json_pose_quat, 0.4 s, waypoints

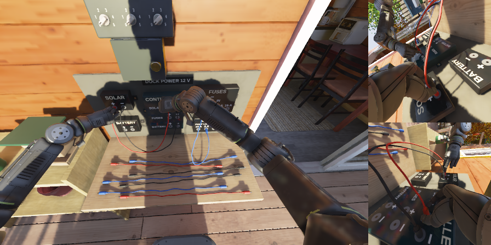R 609 44 254, 70 0 -72, 0 100 0, 12, tips 12 22 105, 13 57 105, 5 37 62, -9 34 56, -18 32 50. L 597 284 261, 97 0 -24, 1 100 0, 0, tips 14 -32 103, 17 -43 105, 8 -46 105, -8 -35 54, -18 -33 49. Base. Camera 130 -2 654, 70 -4 -71, -6 -100 0
{"right": {"position": [0.609, 0.044, 0.254], "rotation": [0.377, 0.002, 0.926, -0.001], "gripper": 0.012, "thumb": [0.012, 0.022, 0.105], "index": [0.013, 0.057, 0.105], "middle": [0.005, 0.037, 0.062], "ring": [-0.009, 0.034, 0.056], "little": [-0.018, 0.032, 0.050]}, "left": {"position": [0.597, 0.284, 0.261], "rotation": [0.617, 0.004, 0.787, 0.000], "gripper": 0.000, "thumb": [0.014, -0.032, 0.103], "index": [0.017, -0.043, 0.105], "middle": [0.008, -0.046, 0.105], "ring": [-0.008, -0.035, 0.054], "little": [-0.018, -0.033, 0.049]}, "base": [0.000, 0.000, 0.000]}

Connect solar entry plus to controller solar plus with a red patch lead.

{"right": {"position": [0.610, 0.044, 0.252], "rotation": [0.376, 0.002, 0.927, 0.000], "little": [-0.018, 0.032, 0.049]}, "left": {"position": [0.600, 0.283, 0.260], "rotation": [0.617, 0.004, 0.787, 0.001], "thumb": [0.010, -0.053, 0.093], "index": [0.017, -0.043, 0.104], "middle": [0.005, -0.036, 0.101], "ring": [-0.008, -0.034, 0.054]}}
